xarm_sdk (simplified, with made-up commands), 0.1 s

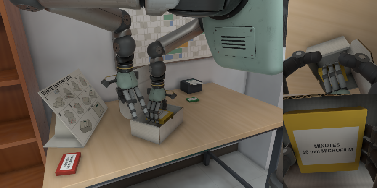R 472 20 76, 0 -1 -100, -36 93 -1, 92, tips 0 -59 145, 23 51 147, 0 51 147, -23 50 147. L 423 220 205, 14 -1 -99, 99 -2 14, 22, tips 0 21 129, 23 -102 129, 0 -19 130, -23 -102 129. Base. Camera -210 558 511, 79 -51 -35, -56 -83 -6
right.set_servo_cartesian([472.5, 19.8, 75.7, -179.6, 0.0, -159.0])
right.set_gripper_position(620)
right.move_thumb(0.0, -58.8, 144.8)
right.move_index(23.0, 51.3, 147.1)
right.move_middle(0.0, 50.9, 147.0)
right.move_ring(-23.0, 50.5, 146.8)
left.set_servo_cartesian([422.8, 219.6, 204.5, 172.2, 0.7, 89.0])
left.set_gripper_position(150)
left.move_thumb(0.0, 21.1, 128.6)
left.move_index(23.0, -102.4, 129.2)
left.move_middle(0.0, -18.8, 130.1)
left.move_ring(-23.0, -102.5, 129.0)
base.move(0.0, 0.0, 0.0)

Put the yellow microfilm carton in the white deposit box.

right.set_servo_cartesian([474.6, 19.1, 47.1, -179.6, 0.2, -159.0])
right.set_gripper_position(520)
right.move_thumb(0.0, -44.6, 145.8)
right.move_index(23.0, 43.5, 147.5)
right.move_middle(0.0, 43.1, 147.4)
right.move_ring(-23.0, 42.6, 147.2)
left.set_servo_cartesian([422.5, 220.0, 204.6, 172.2, 0.6, 89.0])
left.set_gripper_position(151)
left.move_thumb(0.0, 21.0, 128.7)
left.move_middle(0.0, -19.2, 129.9)
left.move_ring(-23.0, -102.1, 129.5)
base.move(0.0, -0.1, 0.0)
